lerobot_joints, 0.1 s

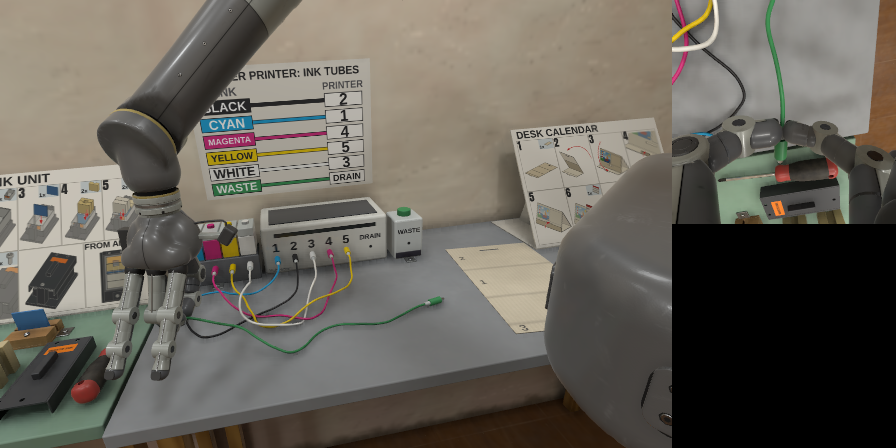R joints 11 62 39 89 -60 55 -101, 638 181 75, -2 5 -100, -67 74 5, 0, tips 0 -14 158, 30 120 161, 0 9 161, -30 118 163. Torso joints 833. Base. Camera 122 332 405, 67 -64 -36, -71 -71 -6
{"j1.pos": 10.8, "j2.pos": 61.6, "j3.pos": 39.3, "j4.pos": 88.7, "j5.pos": -59.5, "j6.pos": 54.7, "j7.pos": -100.9, "grip.pos": 0, "thumb_x.pos": 0.0, "thumb_y.pos": -13.8, "thumb_z.pos": 158.2, "index_x.pos": 30.3, "index_y.pos": 120.1, "index_z.pos": 161.1, "middle_x.pos": 0.0, "middle_y.pos": 8.5, "middle_z.pos": 160.6, "ring_x.pos": -30.3, "ring_y.pos": 117.7, "ring_z.pos": 163.2, "t1.pos": 833.2, "forward.pos": 0.0, "left.pos": 0.0, "turn_left.pos": 0.0}

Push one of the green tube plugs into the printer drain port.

{"j1.pos": 17.8, "j2.pos": 54.2, "j3.pos": 41.6, "j4.pos": 100.0, "j5.pos": -55.9, "j6.pos": 50.1, "j7.pos": -92.0, "grip.pos": 0, "thumb_x.pos": 0.0, "thumb_y.pos": -10.4, "thumb_z.pos": 155.9, "index_x.pos": 30.3, "index_y.pos": 119.2, "index_z.pos": 161.1, "middle_x.pos": 0.0, "middle_y.pos": 2.3, "middle_z.pos": 157.2, "ring_x.pos": -30.3, "ring_y.pos": 120.2, "ring_z.pos": 161.2, "t1.pos": 833.1, "forward.pos": 0.0, "left.pos": 0.0, "turn_left.pos": 0.0}
